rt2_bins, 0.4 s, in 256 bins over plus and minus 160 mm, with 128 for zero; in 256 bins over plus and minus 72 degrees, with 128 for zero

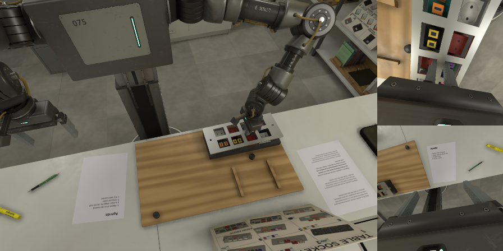R 366 -201 429, 0 0 -100, 0 -100 0, 110. L 284 454 89, 0 0 -100, -100 -2 0, 17. Base. Camera 745 130 935, -54 7 -84, 20 98 -4

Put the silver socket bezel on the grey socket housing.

0 128 128 128 128 128 128 0 128 129 127 128 127 127 232 128 128 128
